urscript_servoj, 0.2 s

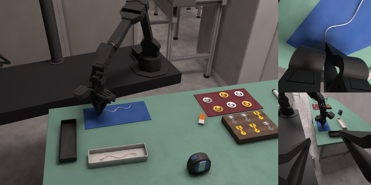R joints 53 -49 148 35 15 120, 214 -213 231, 43 82 -37, 88 -30 36, 66. L joints 51 25 92 -1 52 -13, 368 95 17, 13 -14 -98, 90 44 5, 0. Camera 1199 -75 717, -75 32 -58, 38 92 1
servoj([0.9273, -0.8476, 2.5768, 0.6061, 0.2681, 2.0901]) # right
rq_move(0) # right
servoj([0.8864, 0.4406, 1.6133, -0.0114, 0.8998, -0.2262]) # left
rq_move(255) # left

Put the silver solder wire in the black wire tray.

servoj([0.8871, 0.4406, 1.6129, -0.0133, 0.9015, -0.2206]) # left
